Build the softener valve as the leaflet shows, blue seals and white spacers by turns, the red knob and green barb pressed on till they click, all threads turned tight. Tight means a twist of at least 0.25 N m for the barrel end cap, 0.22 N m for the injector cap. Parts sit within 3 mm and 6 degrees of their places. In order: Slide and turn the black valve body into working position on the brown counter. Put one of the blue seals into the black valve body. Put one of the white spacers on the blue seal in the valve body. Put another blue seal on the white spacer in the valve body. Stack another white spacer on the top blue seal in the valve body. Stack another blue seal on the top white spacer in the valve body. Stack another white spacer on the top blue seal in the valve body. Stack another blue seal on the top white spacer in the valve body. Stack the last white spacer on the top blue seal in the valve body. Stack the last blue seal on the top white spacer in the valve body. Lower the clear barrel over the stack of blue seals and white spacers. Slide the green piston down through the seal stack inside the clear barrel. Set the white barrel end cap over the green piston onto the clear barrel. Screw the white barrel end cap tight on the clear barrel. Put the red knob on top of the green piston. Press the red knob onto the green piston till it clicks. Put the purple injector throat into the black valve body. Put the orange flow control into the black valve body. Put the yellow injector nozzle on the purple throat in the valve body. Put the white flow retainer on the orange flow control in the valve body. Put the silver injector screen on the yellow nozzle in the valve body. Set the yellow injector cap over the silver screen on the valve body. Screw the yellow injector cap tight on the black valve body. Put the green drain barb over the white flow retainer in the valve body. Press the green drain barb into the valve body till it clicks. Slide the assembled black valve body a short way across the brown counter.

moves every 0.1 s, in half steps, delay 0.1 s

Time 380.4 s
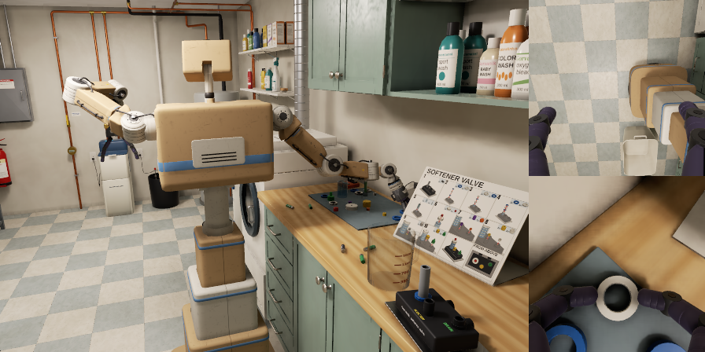C515 R660654652547584472449500414036t500474629i500526630e567595656 L335588691500600500596500528126t500575646i500426647e320511641

R498492499t500502500i500497500
R498484499
R497476497i500497499
R493472498499496498500e491508480
R491468498499492496500e485514475
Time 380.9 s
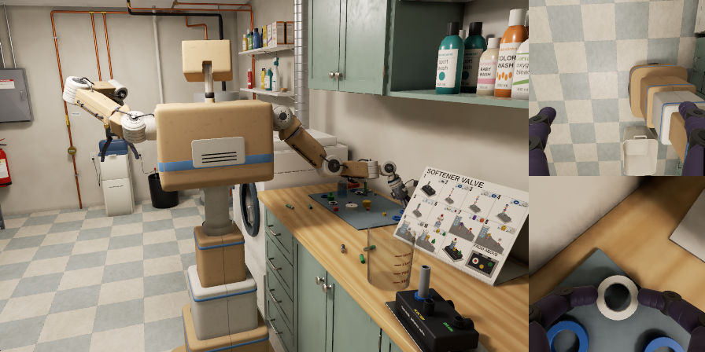C515 R659651652547584473450500414036t500474630i500527631e566595655 L335587691500600500596500528126t500575646i500426647e320511641

R489466499499488496500
R487462499497484495500t500503499i500496499
R482458501496476493500
R480458501498470492500i500495498
R479456499498466492500t500504499i500494498
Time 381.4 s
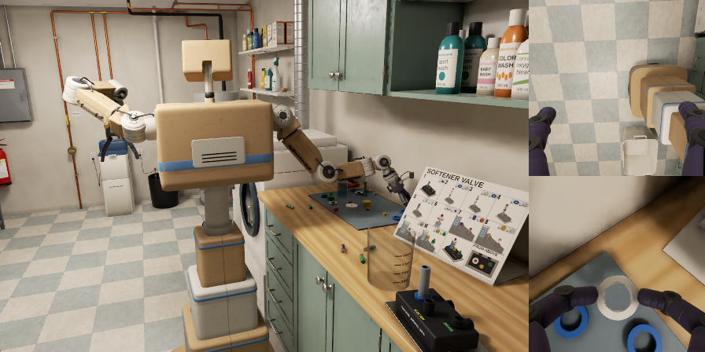C515 R656642653555581479464500407036t500474630i500527631e560600648 L335587691500600500596500528126t500575646i500426647e320511641

R479456499497466490500t500505498i500493497
R477456500497466490500i500492497
R475454500499468490500t500506498i500491497
R471448501501470487500
R466438505500476484500i500491497
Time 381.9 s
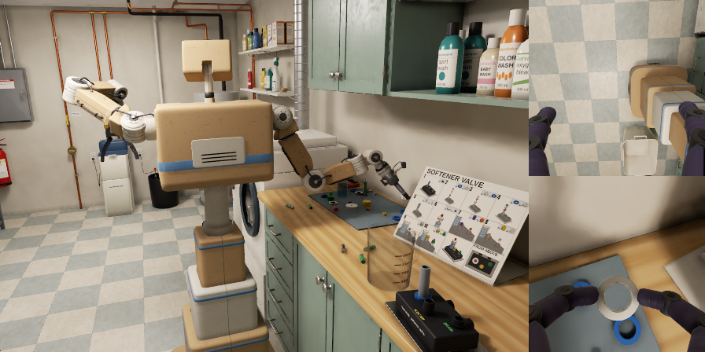C515 R650630654566575496494500400035t500475630i500526630e549608648 L335588691500600500596500528126t500575646i500426647e320511641

R460428506499488482500
R454420506499502480500
R454414508500510477500
R455416510501512479500
R461432508502508483500
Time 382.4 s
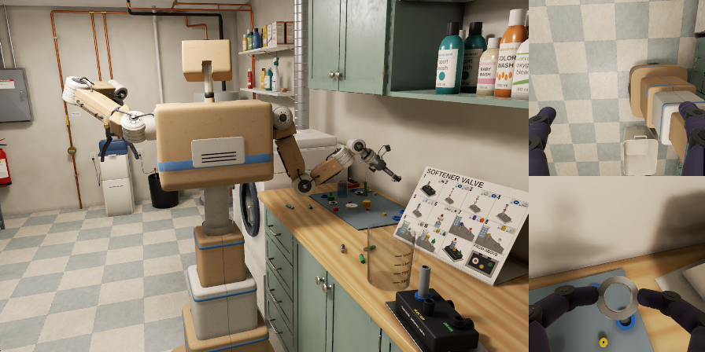C515 R639610657579561498498499400035t500475630i500526630e539612649 L335588691500600500596500528126t500575646i500426647e320511641

R471454508501504487500e501482425
R485474506e502490467
R494488502501500498500e500498492
Rt500505498i500492498e499502504
Rt500503499i500495499
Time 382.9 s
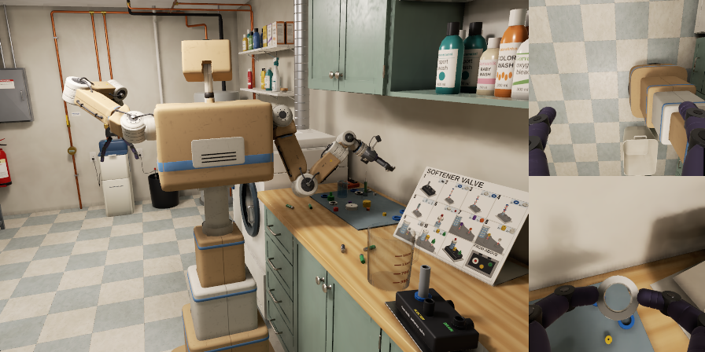C515 R634600658584554496495500400035t500475630i500526630e538609633 L335588691500600500596500528126t500575646i500426647e321511641

Rt500502499i500496499
B500500498
B498502490
B495504478
B493506466
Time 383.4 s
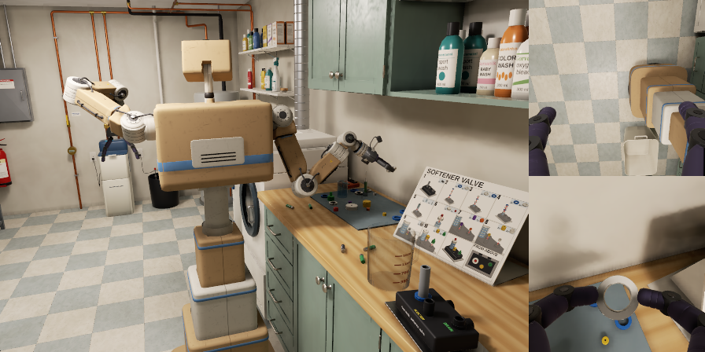C515 R634601654584554494493500400036t500474630i500527631e538609632 L336588693500600500596500526126t500575646i500426647e320511642

B491508456
B489510446
B488512438
B487513432
B486514425
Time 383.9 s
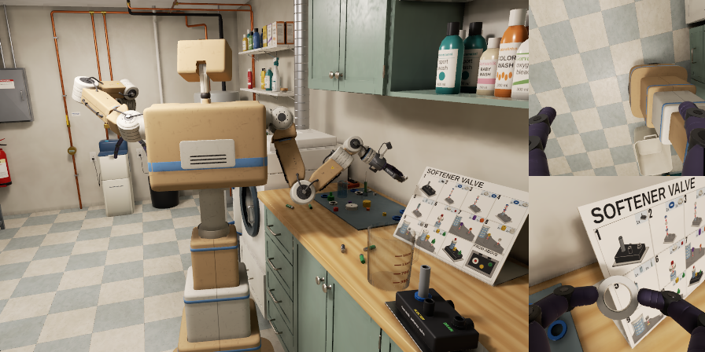C515 R632601612581555479475500403036t500474630i500527631e534610611 L346587706500600500600500508126t500575646i500426647e321511658

B485514421
B485515421
B484515419
B485515422
B486514427
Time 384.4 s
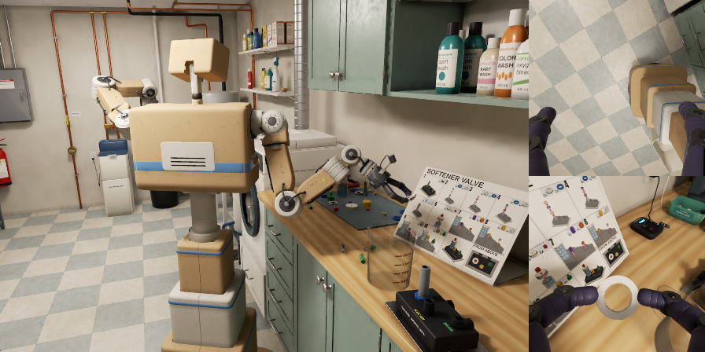C515 R613601551572554457448500415036t500474630i500527631e519610578 L367588723500600500598500479126t500575646i500426647e329511684

B486513430
B488511439
B490509447
B491508456
B493506468
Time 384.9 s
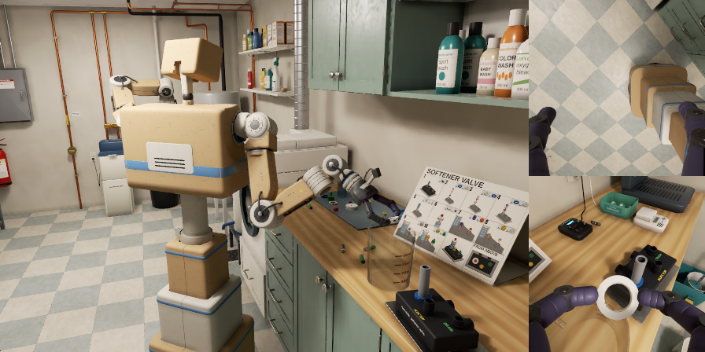C515 R586600508560554441430500429036t500474630i500527631e500609555 L386588732500600500590500457126t500575646i500426647e341511703

B496504479
hold
hold
hold
hold
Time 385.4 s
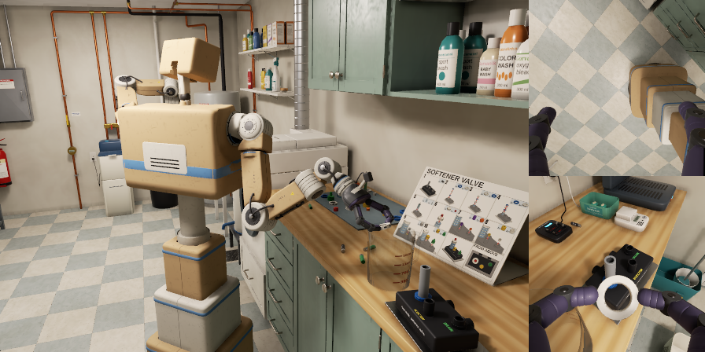C515 R579601499557554438426500433036t500474630i500527631e494609549 L390588734500600500588500452126t500575646i500426647e345511708

hold
R508502490503498503500
R519508478508498508500
R537520466514496515500
R548530452520492520500t500503498i500495498
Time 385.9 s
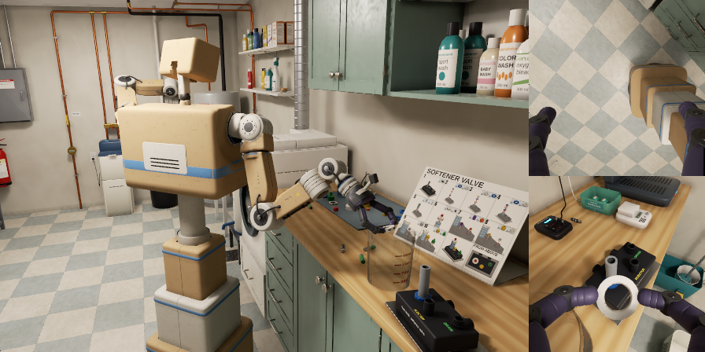C515 R582602497555559441427500432036t500474630i500527631e501611553 L390588734500600500588500453126t500575646i500426647e345511708

R558536444524490523500t500503499
R562540443524490523500
R558542446521490524500t500504499i500494498
R548542452518492520500t500505498i500493498
R533534469512496515500t500506498i500492497
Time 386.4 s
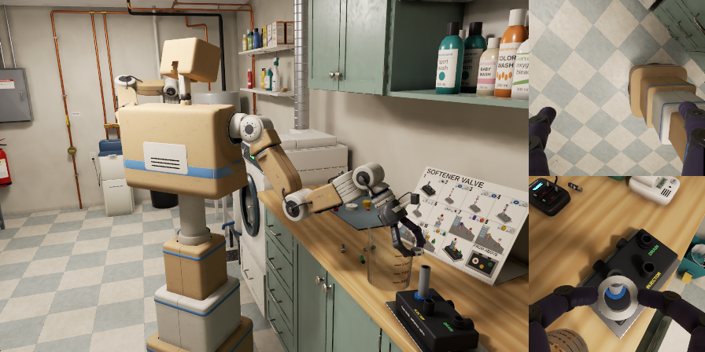C515 R597614484546580460434500425035t500475630i500526630e526600550 L391587733500600500588500453126t500575646i500426647e344511708

R520522480506498509500i500491497
R506508490
Rt500505498i500492497
R496498499500500500500t500503499i500495499
Rt500502499i500496499
hold
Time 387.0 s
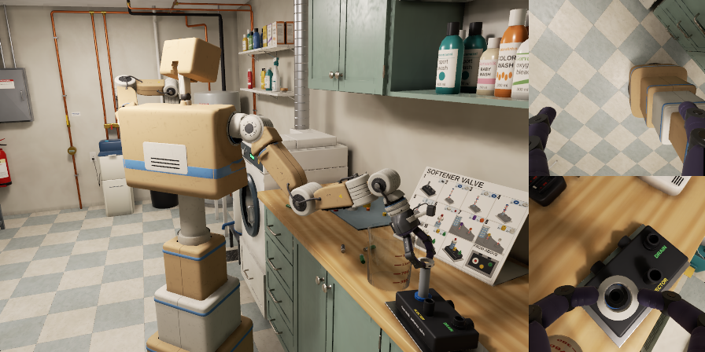C515 R601619480541584465435500424035t500475630i500527630e531594545 L390588733500600500588500453126t500575646i500426647e345511708

hold
R498500499
R498502501
R498506501
R498514501
R498522499
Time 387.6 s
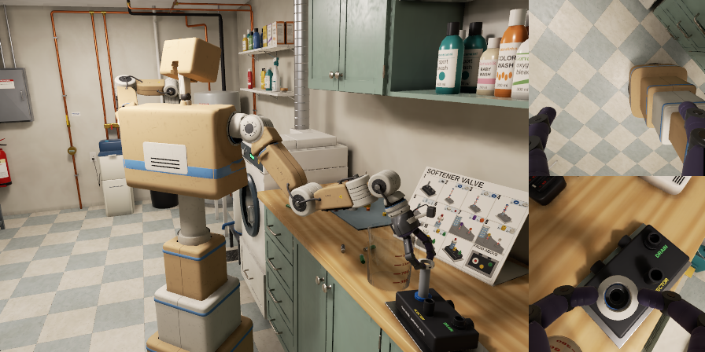C515 R601620480541584465435500424036t500474630i500527631e531594545 L391587733500600500588500453126t500575646i500426647e345511708

R498530499
R498536499
R498540501
R496544501
R498542499
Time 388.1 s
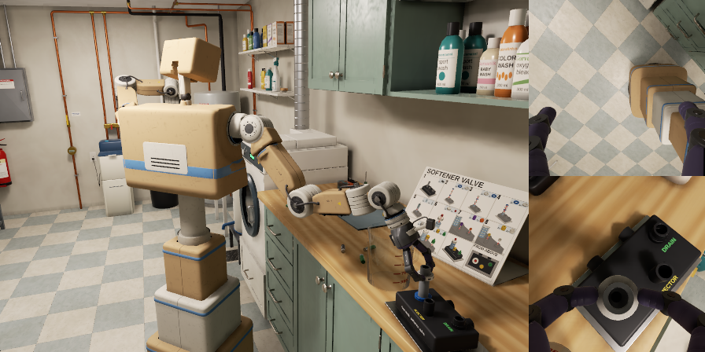C515 R601629481541584465435500424036t500474630i500527631e530596546 L391587733500600500588500453126t500575646i500426647e345511708

R498542499
R498536499e489506499
R496530499
R496516499
R498508501
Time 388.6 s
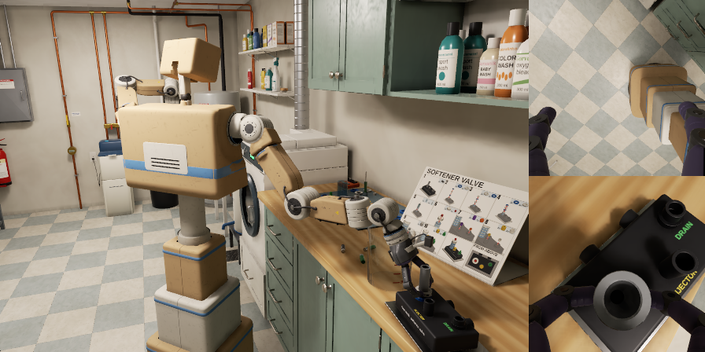C515 R601640480541584465435500424036t500474630i500527631e527598547 L391588733500600500588500453126t500575646i500426647e345511708

hold
R498500499
hold
Ri500495498
Ri500496499
Rt500501500i500499500
R498498499500498500500t500499500i500501500
Rt500497500i500503500
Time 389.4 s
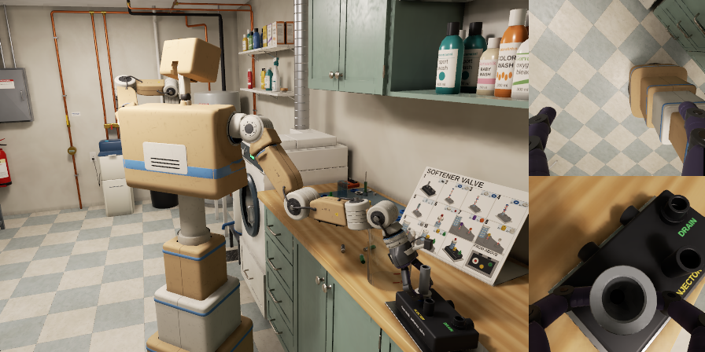C515 R601641481541584465435500424036t500474629i500527630e527598547 L390588733500600500588500453126t500575646i500426647e345511708

R498494499500500500500t500494501i500505501
R498486501t500493501i500506501
R494474502t500496501i500503501
R487454507
R481436513
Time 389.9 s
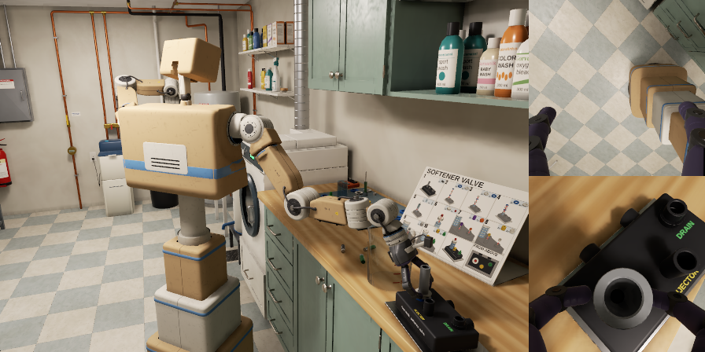C515 R601639481541584465435500424049t500467631i500533631e527598547 L391587733500600500588500453126t500575646i500426647e345511708

R476420521502502501500
R477410531
R483408546502498501500
R486412559501494502500
R491428575500490500500
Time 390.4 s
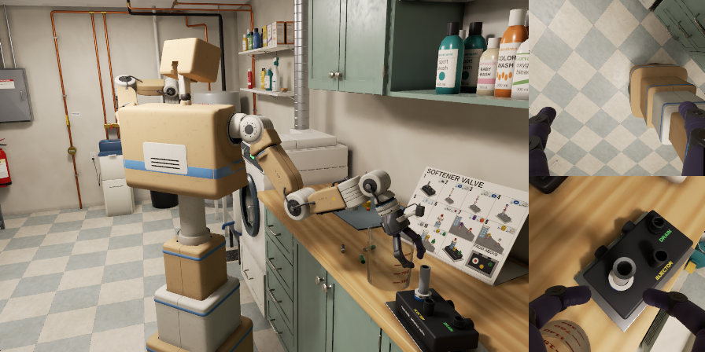C515 R596618488541584465435500424048t500467631i500532632e528599550 L391587733500600500588500453126t500575646i500426647e345511708

R492440589499486496500
R493456593497486495500e504518547
R495466590497486495500
R498476571497490497500
R498484548499492496500
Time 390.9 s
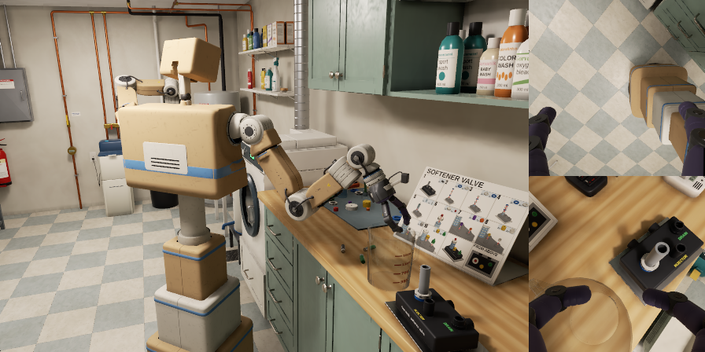C515 R595604510547582467444500417048t500467631i500532632e529603559 L391588733500600500588500453126t500575646i500426647e345511708

R499492521
hold
R498498501
hold
hold
